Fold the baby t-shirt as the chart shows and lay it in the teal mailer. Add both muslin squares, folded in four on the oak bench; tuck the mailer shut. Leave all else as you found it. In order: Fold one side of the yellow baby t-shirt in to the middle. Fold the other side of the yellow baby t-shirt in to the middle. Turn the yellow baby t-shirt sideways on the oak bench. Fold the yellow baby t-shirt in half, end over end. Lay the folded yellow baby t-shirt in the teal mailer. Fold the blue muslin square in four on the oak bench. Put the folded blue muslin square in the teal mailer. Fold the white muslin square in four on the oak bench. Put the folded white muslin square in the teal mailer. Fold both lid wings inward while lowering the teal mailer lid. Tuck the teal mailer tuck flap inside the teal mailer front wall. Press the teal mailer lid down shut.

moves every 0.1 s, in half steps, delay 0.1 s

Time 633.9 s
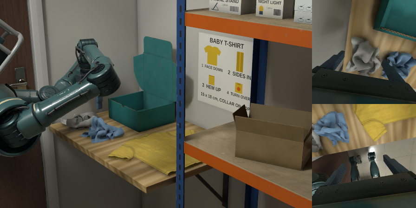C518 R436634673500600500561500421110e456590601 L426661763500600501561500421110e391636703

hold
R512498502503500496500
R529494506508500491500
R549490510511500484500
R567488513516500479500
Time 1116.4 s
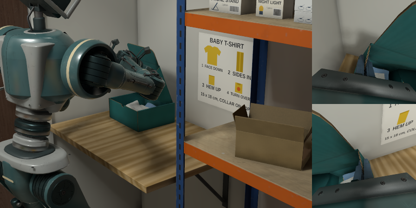C518 R505631746573552544549503413003e493611652 L475631789568552552563496422003e397641710

R495508495503500493500 L494506497503498494500
R495508495503502493500 L494508497503500494500
R495508495505502495500 L494508497505500493500
R494508497505502495500 L492506498505498493500
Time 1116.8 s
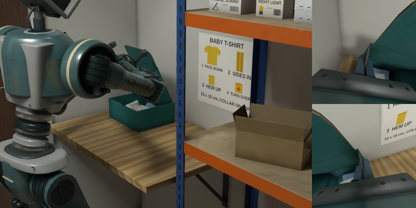C518 R503632745576547546550504413003e493613651 L474632788571546554562496422003e394644708

R494508497503500493500 L494506499503498494500
R494508497503500493500 L494508497503498494500
R495510495503502494500 L494508497505498495500
R495510495505502495500 L494508497505500493500
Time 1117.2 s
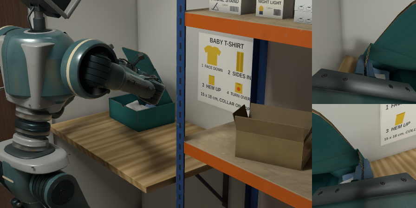C518 R502633744578541547550504413003e493614650 L472633787572541555562495422003e392646705

R497510495505502493500 L494508497505500493500
R496508497503500493500 L494508499505498495500
R496508497503500494500 L494506499503498494500
R496508497505502495500 L494508497503498494500
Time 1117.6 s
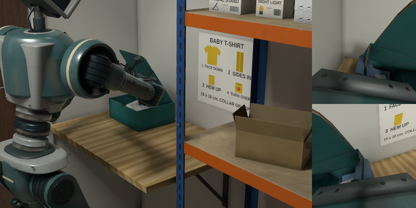C518 R501635743580535549550505414003e492616650 L471634787575535557562495422003e389648702

R495510495505502493500 L494508497505498495500
R497510495503502493500 L494508497505500495500
R497510495503500494500 L494508499505500495500
R496510497503500494500 L494508499503498493500
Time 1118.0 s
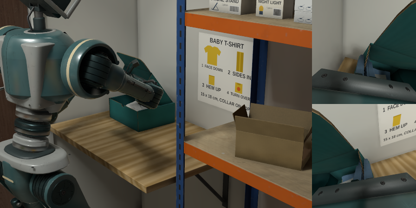C518 R499636742582529550551505414003e492618649 L470636786576529558561495421003e386650700

R496510497503502494500e498498502 L494508499503498493500
R497510495505502493500 L496508497505498495500
R497510495505502493500 L496508497505498495500
R497510495503502494500 L494508497503500494500
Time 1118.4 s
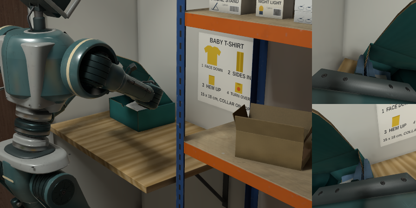C518 R498638741583523551551506414003e491618649 L469638785578523559561494421003e383652697

R496508497503502494500 L494508499503500494500
R496510497503500494500 L494508499505498495500
R496510497505500493500 L496508499505498493500e494504487
R497510495505502493500 L496508499503498493500
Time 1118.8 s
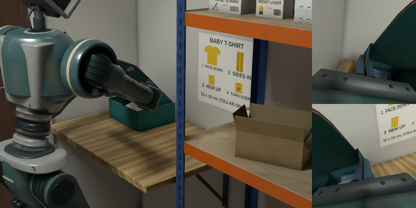C518 R497639740584517552551506414003e490620649 L468639784579516559561494421003e380653696

R496510497503502494500 L494508499503498494500
R496510497503502494500 L494506499505498495500
R497510495505502495500 L496506499505500493500
R497510495505502495500 L496508499505500493500
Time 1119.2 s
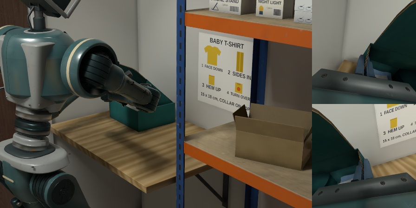C518 R496641740585511552551507414003e489621648 L467641784580510560560493420003e376653695

R496510497503500493500 L494508499503498494500
R496510497503500493500 L494508499503498494500
R497510495505502495500 L494508499505498495500
R496508497503502496500 L496506499503498494500
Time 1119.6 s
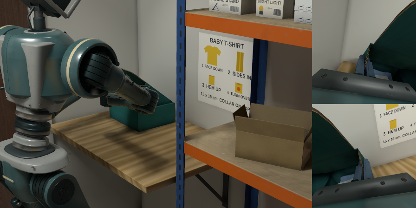C518 R495643739585504552552507415003e487623648 L466643783580504560560493420003e372654696

R498504498
hold
hold
Re493512495
Re483532484
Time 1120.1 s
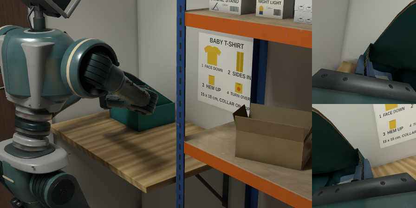C518 R495643739585504552552506415003e486624648 L466643783580503560560493420003e371654696

Re474546477
Re468548475
Re462546476
Re456544477
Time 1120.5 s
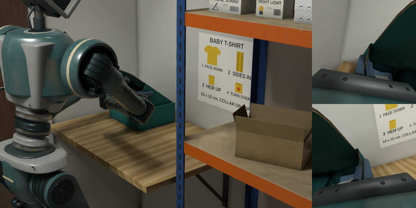C518 R495643739585504552552506415003e480633643 L466643783580503560560493420003e371654696

Re451540478
Re449538482
R500500500502502500500e444534483
Re442528485
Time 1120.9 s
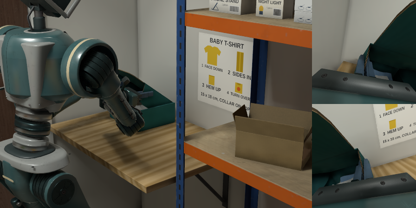C518 R495643739585504552552507415003e470642638 L466643783580503560560493420003e371654696

Re457518490
hold
R500500498
hold
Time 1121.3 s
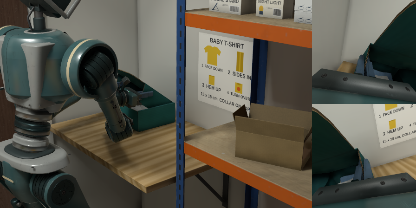C518 R495643739585504552552507415003e464644637 L466643783580503560560493420003e371654696

hold
R500500498500500500527
hold
hold
L500502500
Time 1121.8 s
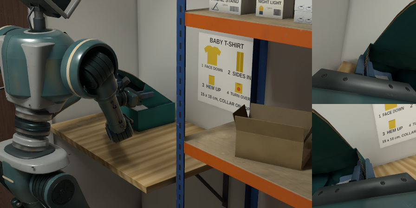C518 R495643739585504552552507415019e465644637 L466643783580503560560493421003e371654696

hold
hold
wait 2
R494500497
R485500491500498500500
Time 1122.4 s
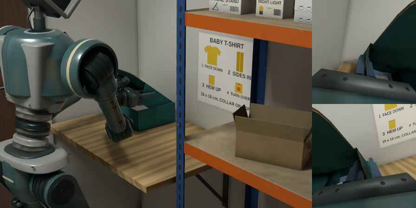C518 R495643739585504552552507415030e464644637 L466643783580503560560493421003e371654696

R475502483500494500500
R468502475500490500500
R461500470500488500500
R458500465500486498500
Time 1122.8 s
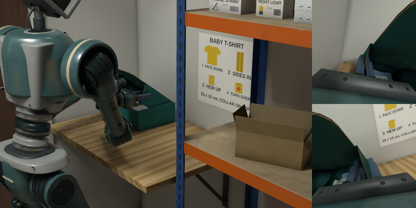C518 R489643734582504556556507418030e464648630 L466643783580503560560493421003e371654696

R463498468500484498500
R477498473500484500500
R492498478500486500500
R504496480500486500500
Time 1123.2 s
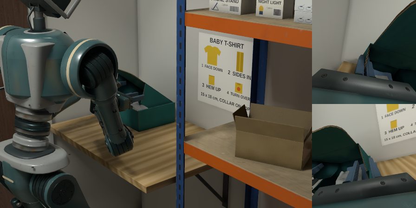C518 R482643728575503566566507425030e466652620 L466643783580503560560493421003e371654696

R512494478500488500500
R517494473500490500500
R523494468500490500500
R528492463500488500500e545494448
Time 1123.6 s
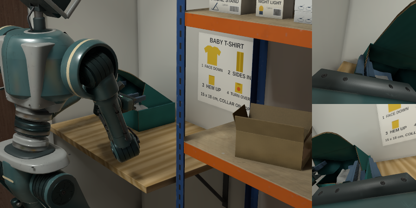C518 R485642722569504572572507431030e473653611 L466643783580503560560493421003e371654696

R531492457500488500500e550490442
R534492452500490500500
R533492454500490500500
R528492463500492500500
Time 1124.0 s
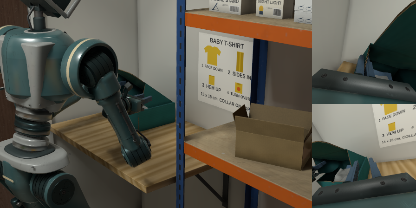C518 R492640713563504578578507437030e483650598 L466643783580503560560493421003e371654696

R519494475500496500500
R508498489
hold
hold
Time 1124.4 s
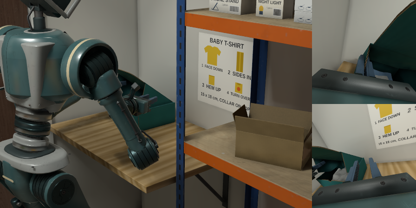C518 R495639708560504580579507440030e485649594 L466643783580503560560493421003e371654696

hold
hold
hold
R502500502
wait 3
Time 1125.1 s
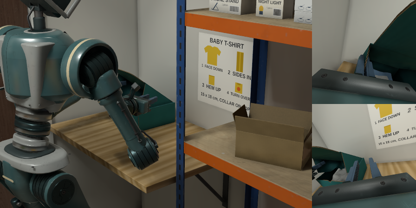C518 R495639708560504580579507440030e485649594 L466643783580503560560493421003e371654696

R500500500500498498500
R499492506501494494500
R497480516502488488500
R493466525504480480500
R490454533505472473500
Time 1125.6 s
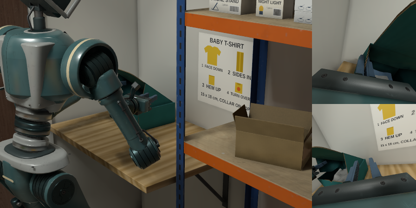C518 R495636711555499584584503445030e489647594 L466643783580503560560493421003e371654696

R483448535506466467500
R477446534506460460500
R470448531503456454500
R467454524499454451500
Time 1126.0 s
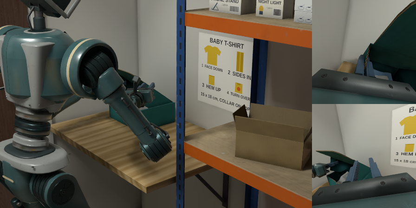C518 R491624718528483595593480469030e500639595 L466643783580503560560493421003e371654696

R469466514493454450500
R473478505490454449500
R478490496487458451500
R502500500500500500500
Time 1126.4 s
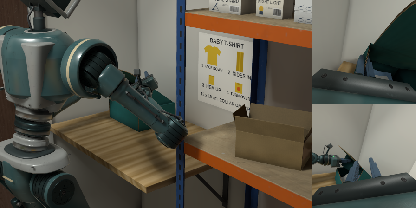C518 R485618721498483598588453494030e508631595 L465643783580503560561493421003e371654696

hold
hold
hold
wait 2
R504500501e480522496
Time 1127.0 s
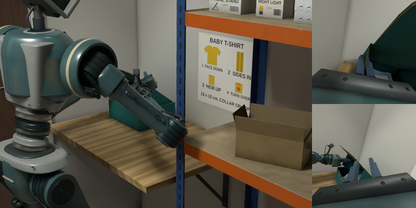C518 R484619721496483599588453495030e508631595 L466643783580503561561493421003e371654696

Re462538495
Re458540494
Re464532497
Re470526498
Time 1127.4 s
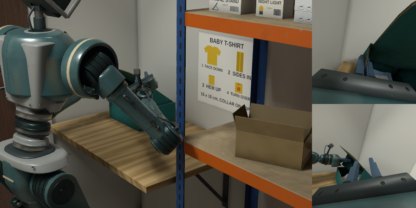C518 R485619721497483599588453495030e501639594 L466643783579503561561493421003e371654696

Re473522501
Re477520502
Re479516502
Re480514500
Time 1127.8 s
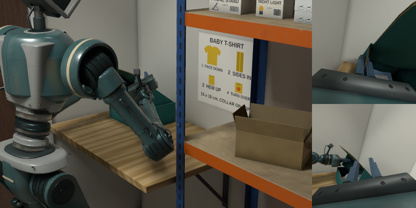C518 R485619721497483599588453495030e496643594 L466643783580503561561493421003e371654696

hold
Re481512502
hold
Re479512502
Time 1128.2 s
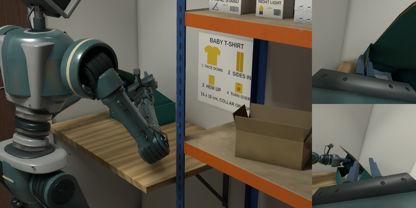C518 R485619721497483599588453495030e492645594 L466643783580503561561493421003e371654696

hold
Re479514504
Re475516505
Re473514505
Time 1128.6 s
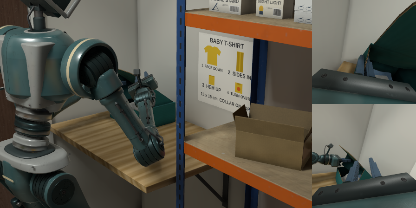C518 R485619721497483599588453495030e487648594 L466643783580503561561493421003e371654696

R500498502e473512505
Re470514506
R500500500e475514505
Re485508501
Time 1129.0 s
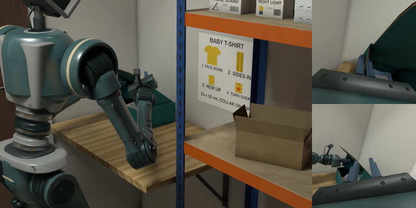C518 R485619721497483599588453495030e482651595 L466643783580503561561493421003e371654696

L500500500
hold
hold
hold
Re479508504
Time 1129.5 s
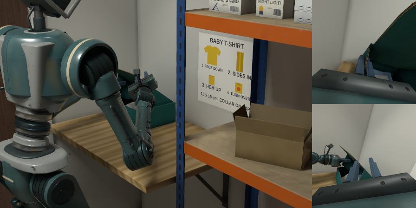C518 R485619721497483599588453495030e481651596 L466643783580503561561493421003e371654696

Re462516509
Re453516513
Re448516516
Re441516519
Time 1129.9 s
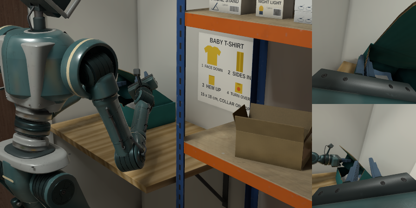C518 R485619721497483599588453495030e472654598 L466643783580503561561493421003e371654696

Re456510516
hold
hold
hold
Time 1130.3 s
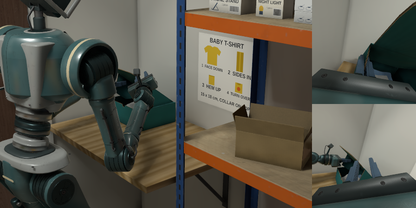C518 R485619721497483599588453495030e466656600 L466643783579503561561493421003e371654696

R500500500500498508500
R500500500499494516500
R502502498495492524500
R502502498494490529500
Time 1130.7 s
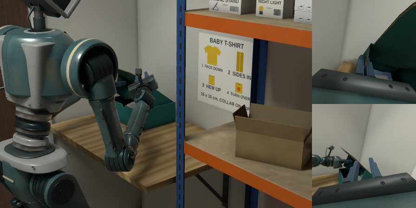C518 R485619721495484599593463499030e466656601 L466643783579503561561493421003e371654696

R500502498496490532500
R500502500495490534500
R500502500494490533500e488502512
R502500498494490531500
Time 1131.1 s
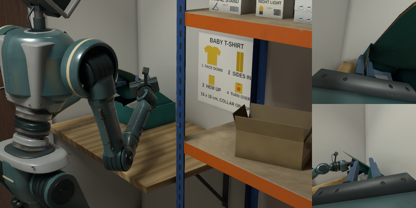C518 R485619720491486599599487507030e464656602 L466643783580503561561493421003e371654696

R500502498494490531500
R502502498492490533500
R500502500492490533500
R500502500492490531500
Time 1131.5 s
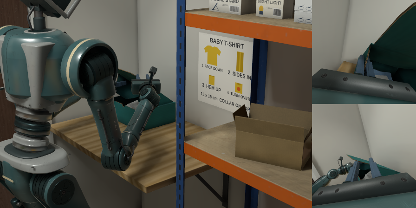C518 R485620720487489598598512515030e463656604 L466643783580503561561493421003e371654696

R500502500492490531500
R500500500492492533500e491500513
R500500500492492533500
R500502498492492531500
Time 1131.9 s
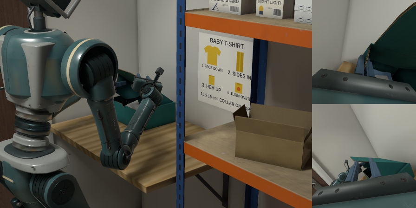C518 R485620720482491598591537520030e462656606 L466643783580503561561493421003e371654696

R500502500490492531500
R500502500490492533500
R500502500490492533500
R500502500490492531500
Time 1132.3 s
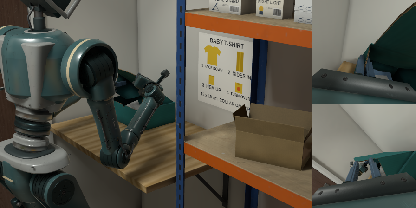C518 R485620720478494597578559521030e462656608 L466643783580503561561493421003e371654696

R500502502490492531500
R500502502488492532500
R498500502488492532500
R498500502488494530500e495498513
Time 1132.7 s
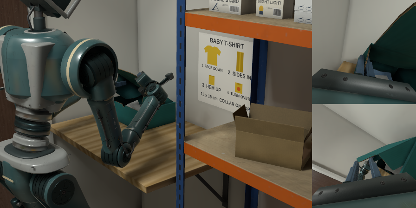C518 R485621720474496596560578520030e463655610 L466643783580503561561493421003e371654696

R498502502488494530500
R498502502488494532500
R500502502488494532500
R498502502486494530500
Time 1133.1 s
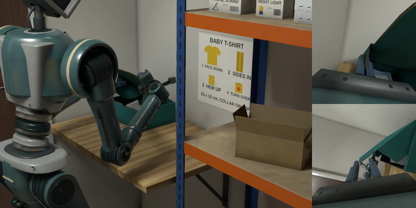C518 R485621720470498595538591514030e463655613 L466643783580503561561493421003e371654696

R498502502486494530500
R497502504486494530500
R497502504486494532500
R497500504486494532500
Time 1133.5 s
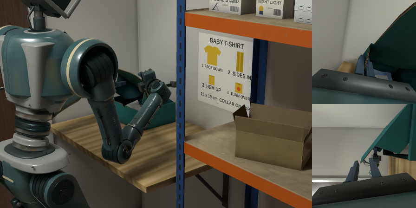C518 R484621721466501594516599505030e463654615 L466643783580503561561493421003e371654696

R497500504486496530500
R497502504484496530500
R497504504484496530500
R497502504484496530500e497496516
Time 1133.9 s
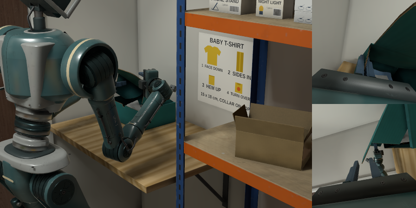C518 R483622722462503592492599493030e464653617 L466643783580503561561493421003e371654696

R497500504484496530500
R497502504484496530500
R497504504482496529500
R495502503482496529500
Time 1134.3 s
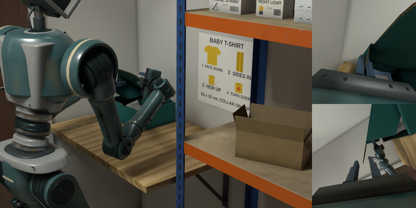C518 R483622723457506590468592479030e464652620 L466643783580503561561493421003e371654696

R495500503482496529500
R497500504482496529500
R497502504485498524500
R497502504491498517500
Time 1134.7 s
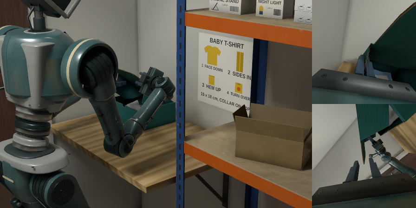C518 R482622723454508589453582468030e464651623 L466643783580503561561493421003e371654696

R498500502494498509500
R500500500497500504500
hold
hold
